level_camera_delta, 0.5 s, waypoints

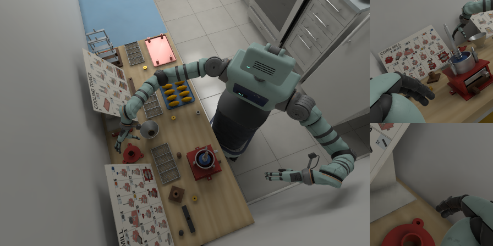R -325 961 274, 25 91 -33, -79 0 -61, 81, tips 13 -21 98, 18 99 98, 3 100 99. L 376 865 116, -32 91 27, 93 24 28, 63, tips 12 -2 105, 18 -77 106, 3 -77 105. Base. Camera 1047, -3 92 39, 100 3 0

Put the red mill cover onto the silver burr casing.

R496510500501505501500t500500500i500500499m500500500 L500500500500500500501t500501500i500499500m500500500 B500500500
